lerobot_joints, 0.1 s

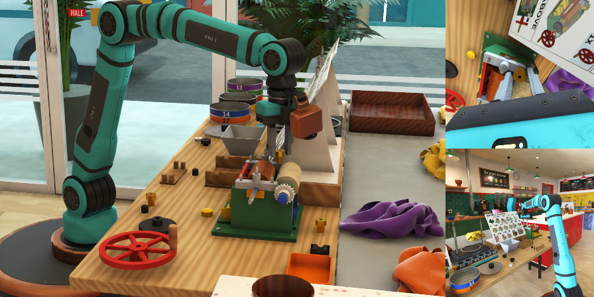R joints 33 15 83 0 81 26, 692 -408 938, 0 0 -100, 86 51 0, 32. Base. Camera 762 -1933 1414, -13 95 -30, 99 14 1
{"j1.pos": 32.8, "j2.pos": 15.1, "j3.pos": 83.5, "j4.pos": -0.1, "j5.pos": 81.2, "j6.pos": 26.2, "grip.pos": 29, "forward.pos": 0.0, "left.pos": 0.0, "turn_left.pos": 0.0}

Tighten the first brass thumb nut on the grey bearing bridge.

{"j1.pos": 32.8, "j2.pos": 15.2, "j3.pos": 83.3, "j4.pos": -0.1, "j5.pos": 81.4, "j6.pos": -3.8, "grip.pos": 29, "forward.pos": -0.1, "left.pos": 0.0, "turn_left.pos": 0.0}
